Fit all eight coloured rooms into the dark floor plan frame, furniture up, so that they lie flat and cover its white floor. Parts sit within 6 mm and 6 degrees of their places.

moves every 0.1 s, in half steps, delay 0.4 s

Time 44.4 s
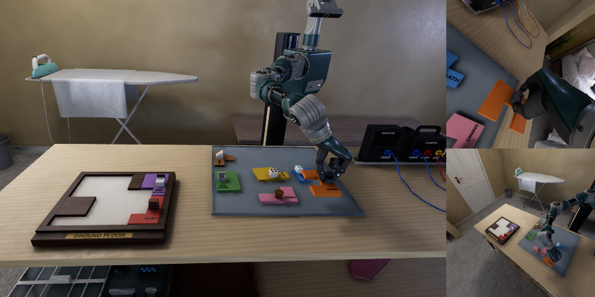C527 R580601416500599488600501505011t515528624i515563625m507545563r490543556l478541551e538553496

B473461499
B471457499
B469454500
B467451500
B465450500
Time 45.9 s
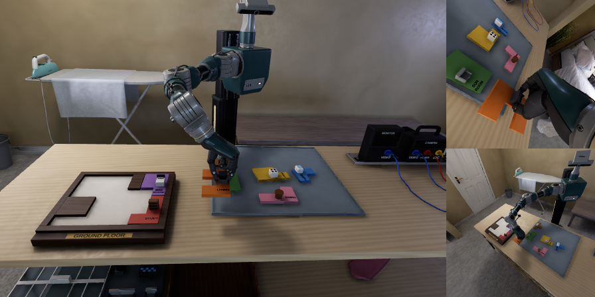C527 R500601411500599489600501504011t515528624i515563625m507545563r490543556l478541551e460553491

B471457500
B473460500
B475464499
B478468500
B481472500
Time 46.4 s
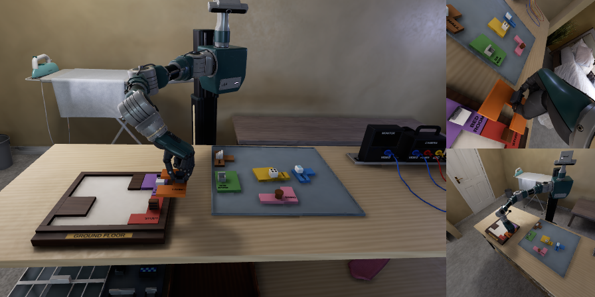C527 R470601409500599488600501504011t515528624i515563625m507545563r490543556l478541551e430553490

B484476500
B487481500
B490486500
B493490500
hold
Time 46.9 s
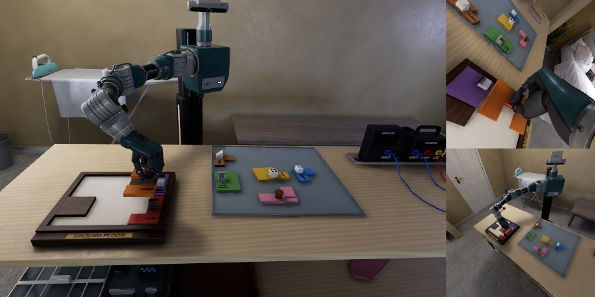C527 R450601408500599488600501504011t515528624i515563625m507545563r490543556l478541551e409553489

hold
hold
hold
hold
hold
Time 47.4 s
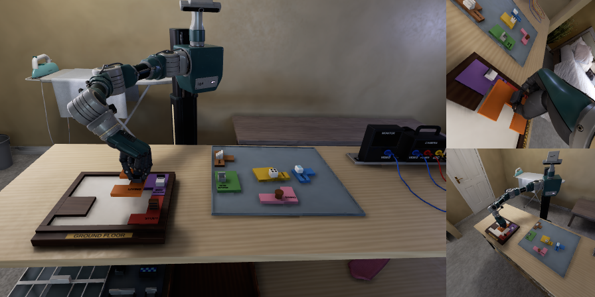C527 R443601408500599488600501504011t515528624i515563625m507545563r490543556l478541551e401553488

hold
hold
R507502498500498500500
R513510494503496499500
R513524494
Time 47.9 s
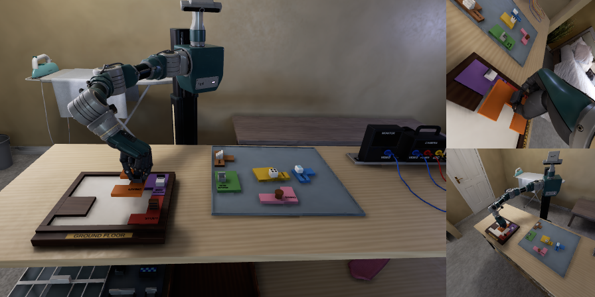C527 R443601408500599488600501504011t515528624i515563625m507545563r490543556l478541551e401553488

R506534500
R500540504
R500538506
R498530506
R498520506
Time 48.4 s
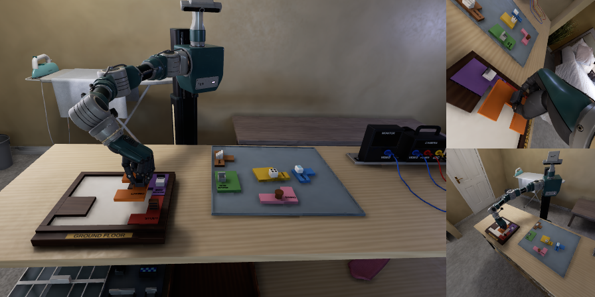C527 R445604406500599490600500506011t515528624i515563625m507545563r490543556l478541551e405554486

R497516507
R500514506
R499510502
R503504499
R502504501496500500500
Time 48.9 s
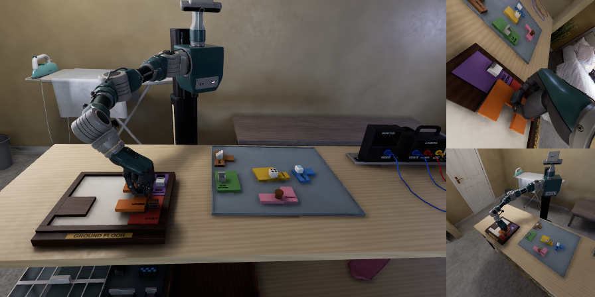C527 R444612407500599490600500506011t515528624i515563625m507545563r490543556l478541551e405558487

R502508505491500501500
R501508509491500501500
R505504510494500500500
R505502508496500499500
R504502506
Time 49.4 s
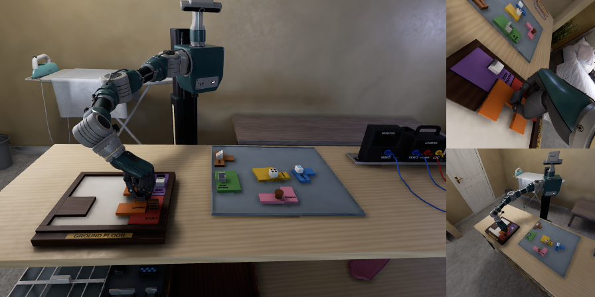C527 R444615406500599488600500506011t515528624i515563625m507545563r490543556l478541551e406559486

R500500504498500499500
hold
Rt501518495i502484495
hold
hold
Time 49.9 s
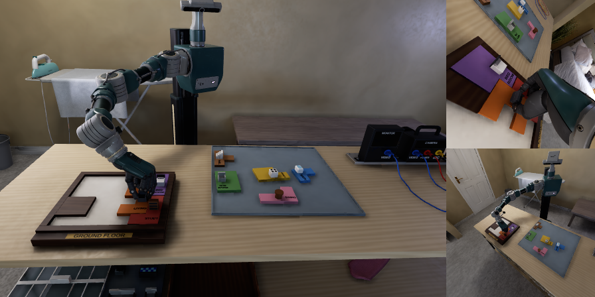C527 R445617407501599484600500506011t515528624i515563625m507545563r490543556l478541551e402560488

hold
hold
hold
R502500505
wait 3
R501498503t501509498i501492498
Rt500501500i500500501
R500496504t500499500i500501500
Rt500499500i500501500
R501496503t500498500i500502499
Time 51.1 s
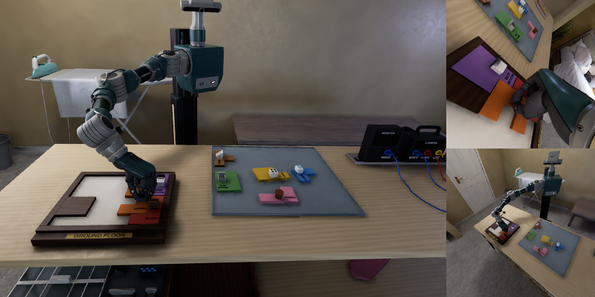C527 R445617407501599484600500506011t515528624i515563625m507545562r490543556l478541551e401560489

R501492503t500498500i500502500
R501480503t500494500i500507500m500499504r500498504l500500502
R502466505i500506500m500499506r500499504l500499503
R512452507500504500500t500497500m499500506r500498507l501498506
R529444509500512500500t500501500m499500506
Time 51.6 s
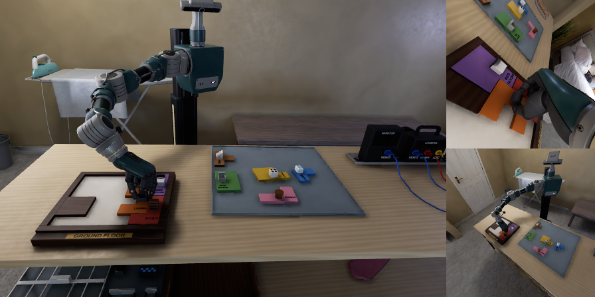C527 R445617407501599484600500506015t515525624i515566626m507545562r490543556l478541551e401560489

R556454510502524501500t500499500i500502500m500500505r500500503l500500503e496480500
R579470512503534499500m500499504r500500502l500500502e499482497
R592486516504540500500m500500502r500500502
R594494516504542500500m500500502
R594496516503542497500r500500502l501500501
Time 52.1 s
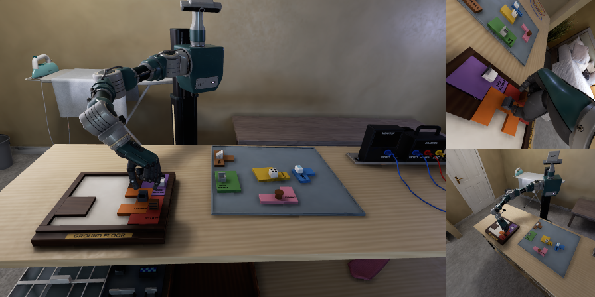C527 R449607408500599484600500501022t515521624i515573626m506544571r490541563l479539557e400557489

R594498516503542497500
R594498516503542497500
R594498516503540497500
R592498516503540497500
R592498516503542497500e557488479
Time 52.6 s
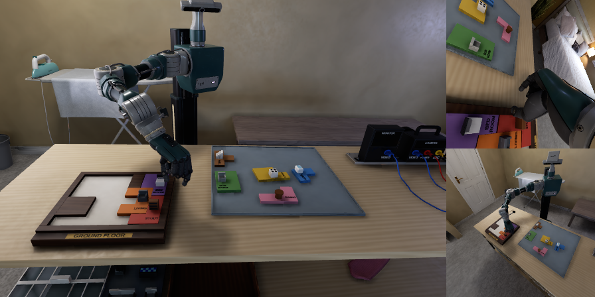C527 R471605411495599488594501467024t514519624i515574626m506543574r490541566l479539559e401554488

R592498516503542497500e566486478
R594498516503542497500e574488481
R592498516501542496500
R592498516502542494500
R592500517502542494500
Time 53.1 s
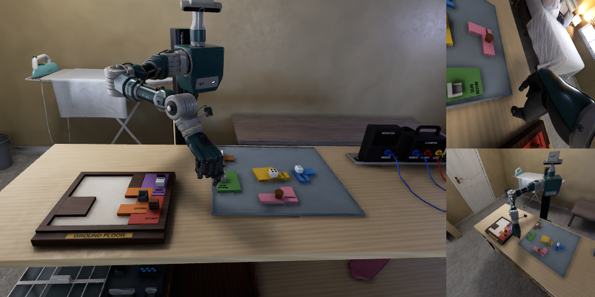C527 R494605414494600493577501436024t514519624i515574626m506543574r490541566l479539559e412552484

R592500516503542497500
R592500516501542496500
R592502516501542496500e609498505
R590508517501542496500e615500513
R588512516501540496500
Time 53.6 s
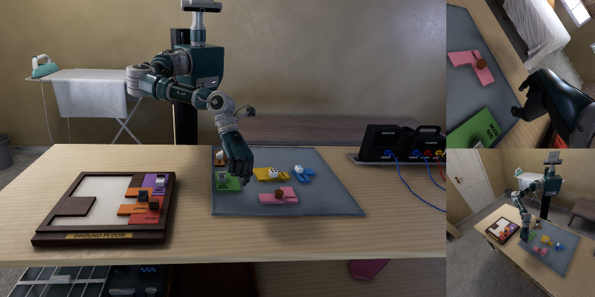C527 R517605417496600497550500413024t514519624i515574626m506543574r490541566l479539559e431550480

R580524515500536496500
R566532512499530497500
R541538509498520499500
R521534506500510500500
R505522504
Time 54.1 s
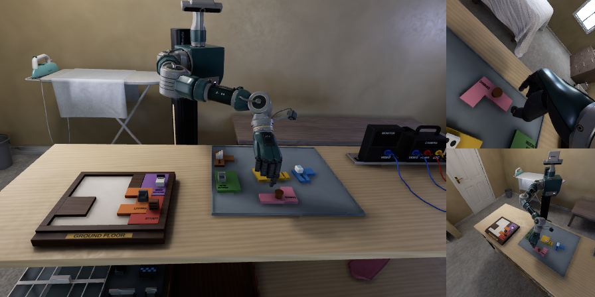C527 R540607420499600500517501401024t514519624i515574626m506543574r490541566l479539559e458551482

R501506503
R500498504498500499500
R500498504
hold
hold
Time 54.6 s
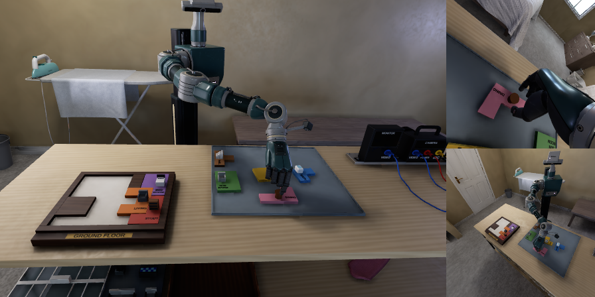C527 R548614421500600500504500400024t514519624i515574626m506543574r490541566l479539559e473556487

hold
R500500500
R500502496500502500500
R501518496
R502532501t501503500i500496500
R500534504500500500500t501505500i500494500
R499524504t500505500i500494500
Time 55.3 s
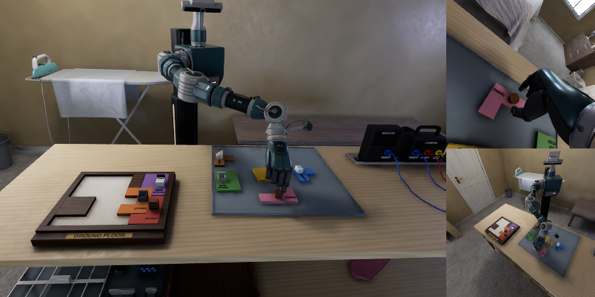C527 R548614421500600500504500400024t514519624i515574626m506543574r490541566l479539559e473556487

R499514504t500505500i500494500
Rt500504500i500494500
Rt500504500i500493500
Rt500505500i501493500
Rt500501500i500497500
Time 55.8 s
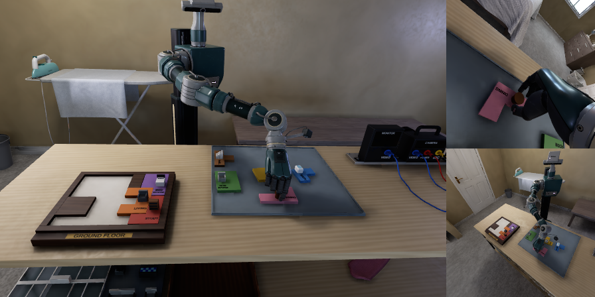C527 R548620420500600500503500400018t515523624i515569626m506543574r490541566l479539559e475559489

Rt500507498i501492497m500500499r500500499
Rt501513496i502486495m500500497r500500497l500500497
Rt501518495i503482493
Rm500500497r500500497
R499492504i503483494m500500497r500500497l501501498
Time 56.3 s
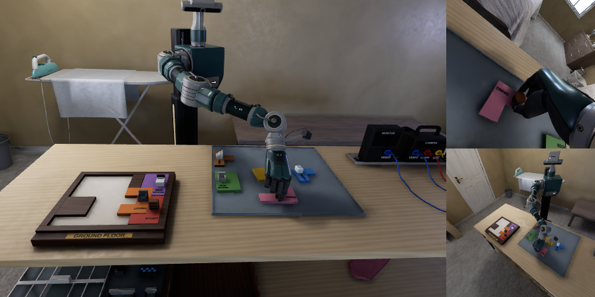C527 R548621420500600500503500400011t515527625i515563627m506544574r490541566l479539559e476560489

R499478504m500500497l501501498
R497454503t502517495m500500497r500500497l501501498
R493432502m500500497l500500498e488462493
R472422496m500500497r500501497l500500498
R443418487502500501500
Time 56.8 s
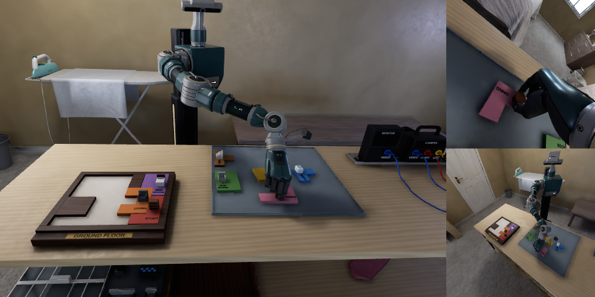C527 R548621420500600500503500400008t515529624i516561625m507544571r490541562l479540556e476560489

R412434480m500500497r500501497l500501498
R394456475502500501500
R386480474e400488477
R384490473503498503500m500501498r500501499e405488486
R384496473
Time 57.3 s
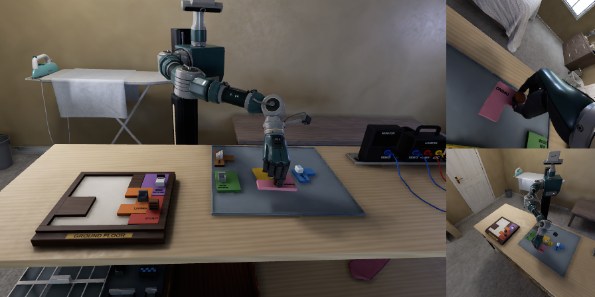C527 R543606419500600500503500400008t515529624i516561625m507544566r490541558l479541553e468551485

R382500473
R383496471502500501500
R382498473504500501500
R384498473e421500511
R384498473501500503500
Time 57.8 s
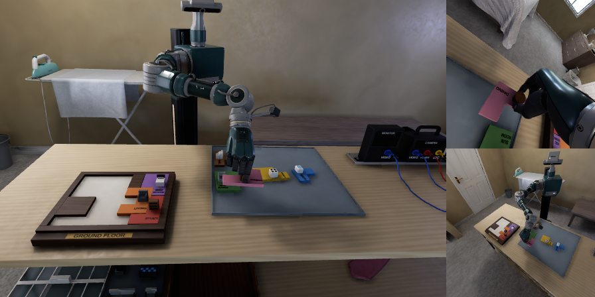C527 R515601412498600502504502400009t515529624i516561625m507545563r490542556l478542551e442547480

R385496472501500503500
R384498473503500503500
R383496471
R382498473502500501500
R382498473501500503500e457500518
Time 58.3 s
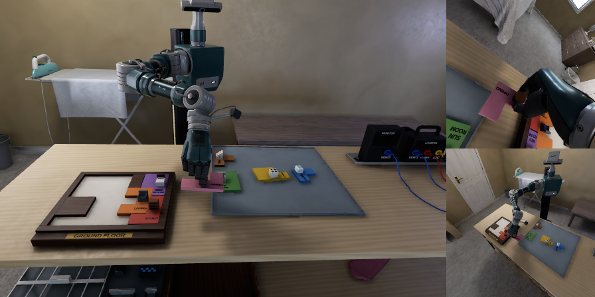C527 R485600404498600504504504400009t515529624i516561625m507545562r490542556l478542551e421548481

R385498472e465498513
R385496472501500503500
R382496473
R382498473502500501500
R382498473501500503500
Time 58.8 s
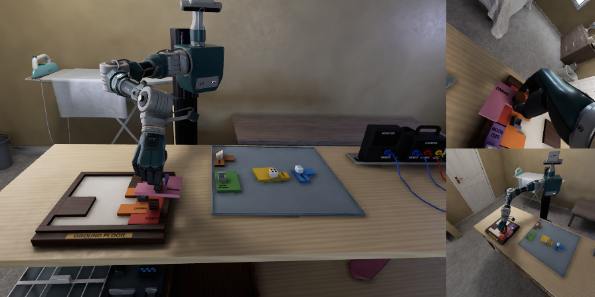C527 R456601397496600506504506400009t515529624i516561625m507545562r490542556l478542551e407549486

R385502472
R386508472501498503500
R403522479
R436540489501500503500
R467546496
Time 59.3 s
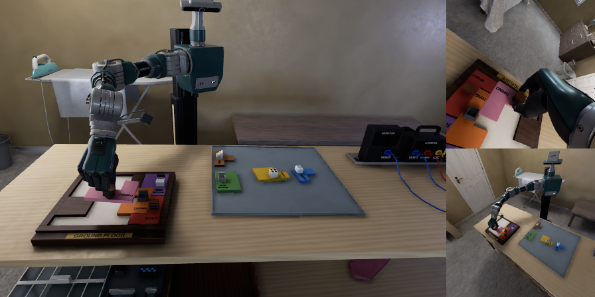C527 R427601389495600508504508400009t515529624i516561625m507545562r490542556l478542551e400550488

R490540503
R498524506
hold
hold
hold
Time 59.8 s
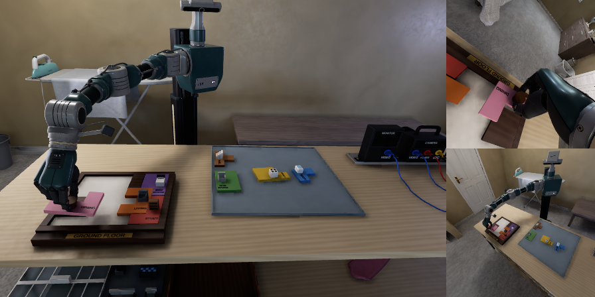C527 R406608383494599510505510401009t515529624i516561625m507545562r490542556l478542551e406553486

hold
hold
R504496508
R505494508
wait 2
R502498507
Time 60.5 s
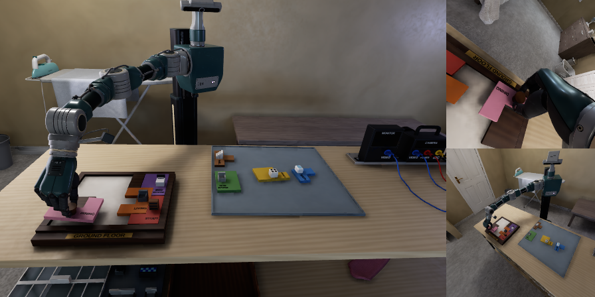C527 R406611383493599509505509401009t515529624i516561625m507545562r490542556l478542551e407555486

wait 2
R501502509499498497500
R501508509500496496500
R498512510
R500512506
R503508503
R506504500499500497500
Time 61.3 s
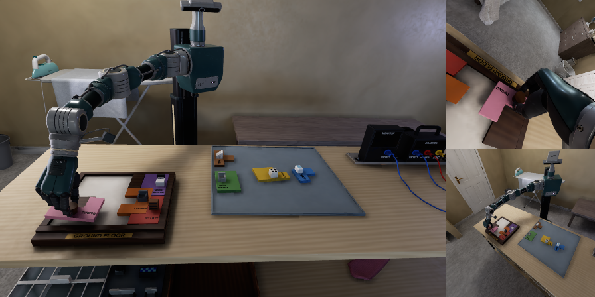C527 R406612383494599509505509401009t515529624i516561625m507545562r490542556l478542551e405555486

R505506504493500495500t503517495i503484495r499501500
R499510508490500492500
R491510512488500491500
R492506510490500492500
R496500509491500495500e479498509
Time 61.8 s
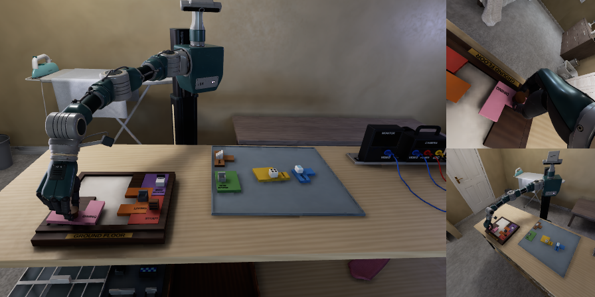C527 R406615383496600509507509401009t515529624i516561625m507545562r490542556l478542551e407557486

R502500507
hold
hold
R500498506
hold
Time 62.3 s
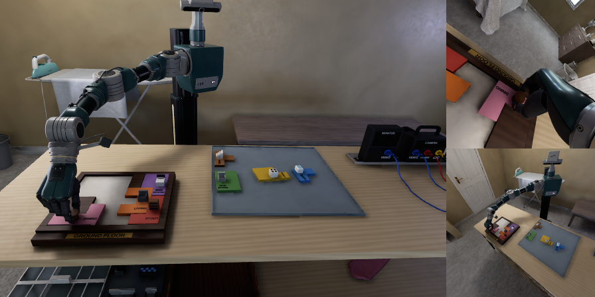C527 R405617384502600501507501400009t517529624i517561626m507545562r489543556l478542551e398558490

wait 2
R500498504
R499496504t501513496i501487495
R499496504500498500500t500504499i500496499
Rt500499500i500501500
R502494505t500499500i500501500
Rt500498500i500502500
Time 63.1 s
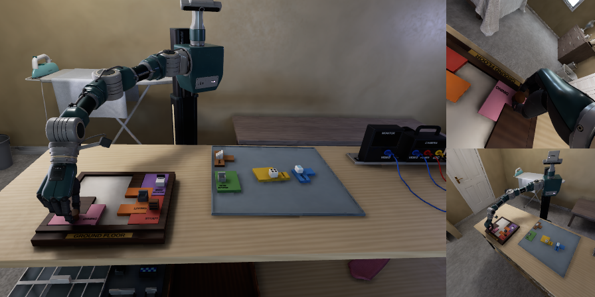C527 R405617384502600500507500400009t517529624i517561626m507545562r489543556l478542551e398557490

Rt500498500i500502500
Rt500495500i500507500m500499502r500499501l500499501
R500494504t499490500i499511500m500499506r500500503l500499504
R500492504t499493500r500498505l500499503
R502482505t499497500i499505499m500500506r500499503l501499506
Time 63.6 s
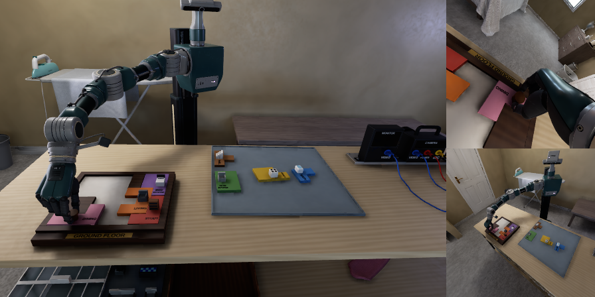C527 R405617384502600500508500400012t517527624i517563626m507545562r489543556l478542551e398557490

R504468506m499500506r501497504l501499504
R511450511r501498504l501499504
R525442518t499502500m500500503r500500505
R556452532499500497500t500507499i500495499r500501502
R586468545499498497500t500502500i500499500m500500501r500501501
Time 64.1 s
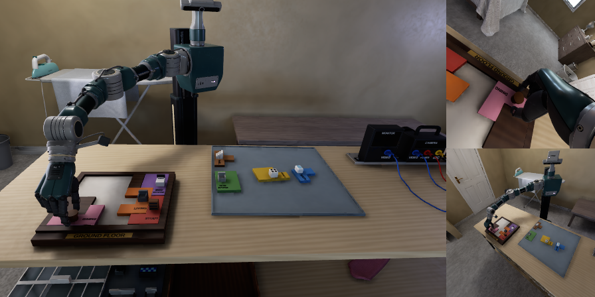C527 R405616383502600500508500400026t516518624i516574626m507544569r490541561l478540555e398557490

R602484553501498496500t500504499i500497500
R606492553501498496500t500498501i500501501
R604498552501498496500t500498500
R604500552501496496500e501496498
R604498554t500499500e506494496
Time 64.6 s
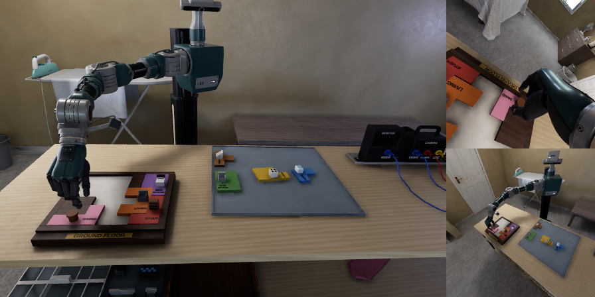C527 R415605388503600500508499400020t515523624i516572625m506544574r490540565l479539559e391553494

R604498554501498496500i499500500e512496492
R604498552501498496500
R604498552501498496500
R604498552500496496500
R604498554500496496500
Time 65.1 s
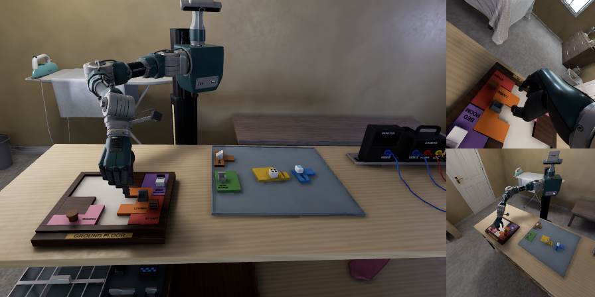C527 R441605401505600500510500401022t515521624i516573626m506544574r491540566l479539559e389552495

R602498553501498496500
R604498552501498496500e543498476
R604500552501498496500e550496474
R604498552501498496500
R602498551501498496500
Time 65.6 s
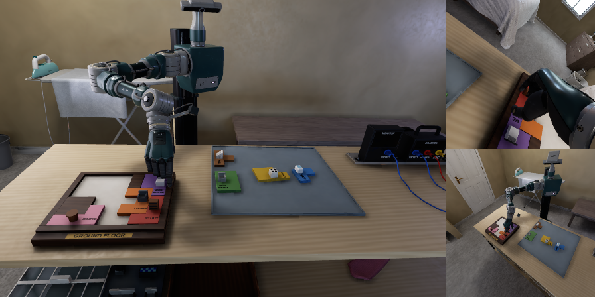C527 R467604413509600501512499401022t515521624i515573626m506544574r491540566l479539559e395552491

R602498551501498496500
R602498551500498496500
R604498552500498496500e574500479
R604500554e573498483
R604498552501496496500e583500484
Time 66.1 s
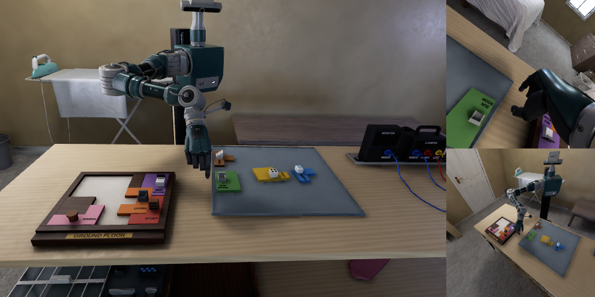C527 R493604426511599502514500401022t515521624i515573626m506544574r491540566l479539559e408552485

R602500551e579506489
R602498551501498496500e584508493
R602506551500498496500e589510497
R601510551e589512501
R586526545501498498500e575512505
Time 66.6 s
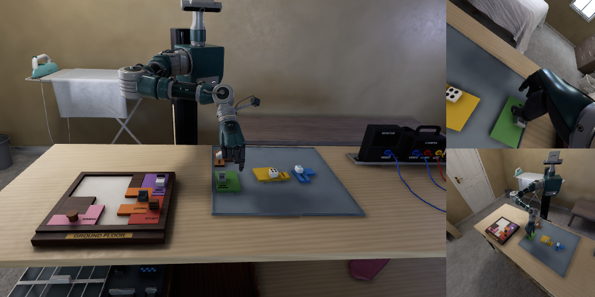C527 R518605438514599502515500401022t515521624i515573626m506544574r491540566l479539559e426553480

R566532535501498498500
R541534522
R521534512
R506522507
hold
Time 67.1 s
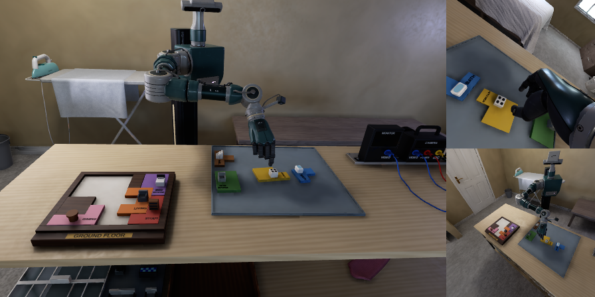C527 R543607450517599503517500402022t515521624i515573626m506544574r491540566l479539559e447555480

hold
hold
hold
hold
hold
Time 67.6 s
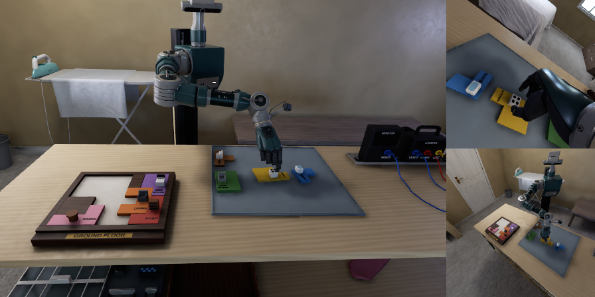C527 R549613453517598503518500402022t515521624i515573626m506544574r491540566l479539559e452558481

R498500499
R499500497
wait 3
R499510504
R499520504
R499528504
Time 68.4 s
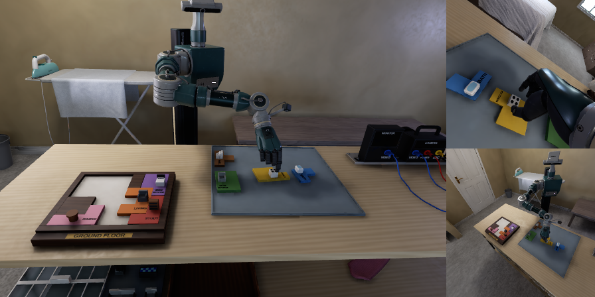C527 R549614452517598503518500402022t515521624i515573626m506544574r491540566l479539559e452558481

R501526503t500503500i500496500
R501522503t500505500i500494500
R499516502i500494500
Rt500504500i500494500
R499504504t500504500i500494500
R501500503t500504500i501494500
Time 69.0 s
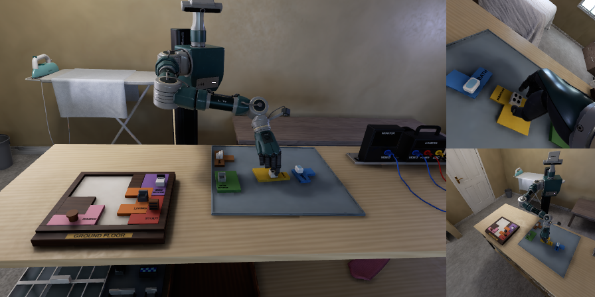C527 R549618452517598503518500402022t515521624i515573626m506544574r491540566l479539559e452561481

Rt500501500i500497499
Rt500507498i501491497m500500499r500500499l500500499
Rt501514496i502486495m500500497r500500497l500500497
Rt502518495i503483495l501500497
Rm500500497r500500497
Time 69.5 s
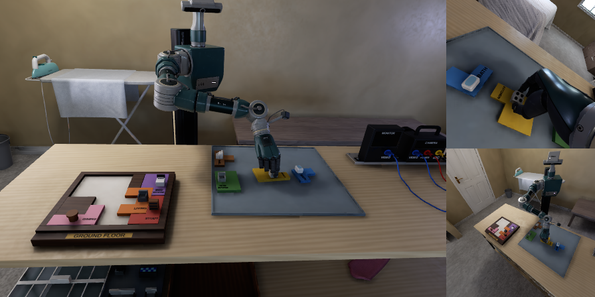C527 R548621452517598503518500402012t515527625i515565626m506544574r491540566l479539559e452562481

Rt501517495i502483495m500500497r499500497l501501498
R500490504i502483494m500500497l500500498
R501478503m500500497r500500497l500500498
R497456501t502517495m500500497l500500498
R492438499500502500500m500500497r500501497l500501498e489468496
R474424496498510499500e477458493
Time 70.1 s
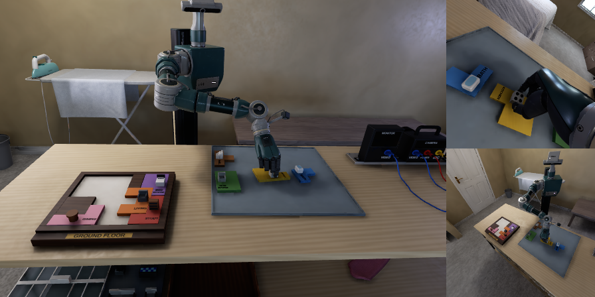C527 R549621452517598503518500402011t515528624i516563626m506544570r490540562l479539556e453562481

R445422492500520500500m500500497l500501498
R417436488500530500500
R397458483502536501500m500501498r500501499l500501499
R389480482500540500500
R387494481499540502500e431494502
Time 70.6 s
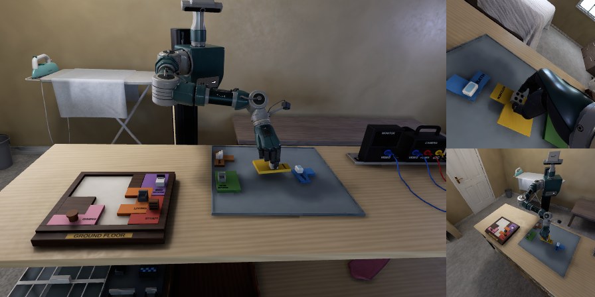C527 R547610452518598503515500401011t515528624i515563625m506544566r490541558l479540553e450556481

R387498481499542502500r499501499e428492505
R387500481502542501500
R387500481502542501500
R387498481502540501500
R389498482499540502500
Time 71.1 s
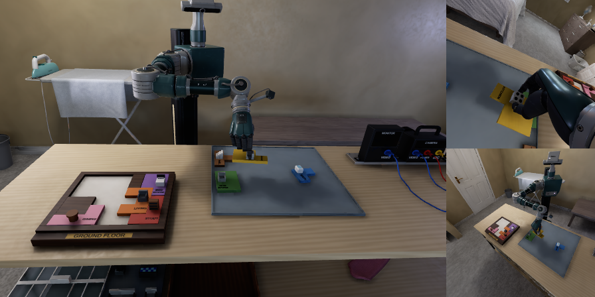C527 R522600447518598497486500401011t515528624i515563625m506545563r490542557l478541551e433552480

R389498482499540502500e438496517
R389498482499540502500
R389498482502540501500
R389500482502542501500
R390498480500542500500
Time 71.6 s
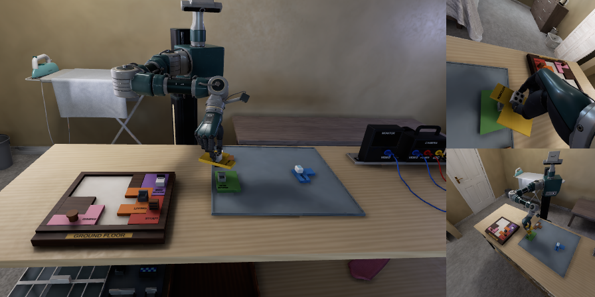C527 R494601441517598492452501412011t515528624i515563625m506545563r489542556l478541551e416552482

R387498481499540502500
R387498481499540502500
R389498482500540500500
R390498480500540500500e459494525
R390498480500542500500e464492523
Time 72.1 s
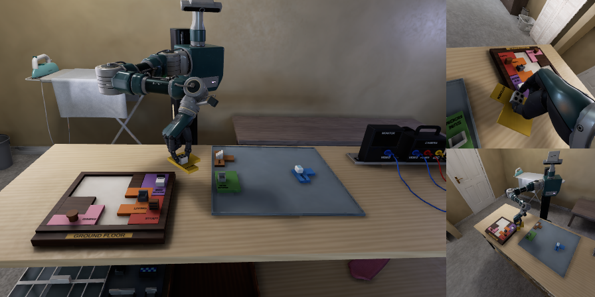C527 R466601436513598487425501434011t515528624i515563625m506545563r489542556l478541551e401552488

R390498480499542502500
R391504483499540502500
R389510482500540500500
R408524484500534500500
R440542490500522500500
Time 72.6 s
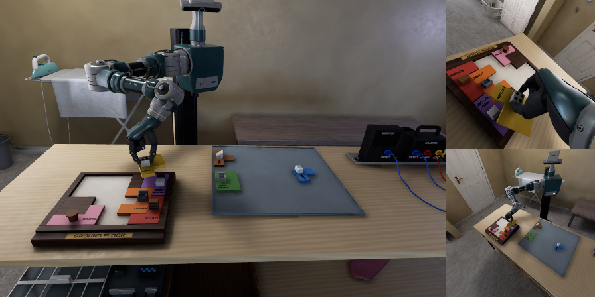C527 R438601430508598483407501464011t515528624i515563625m506545563r489542556l478541551e390551495

R473548498499510502500
R490540503
R499524504
hold
hold
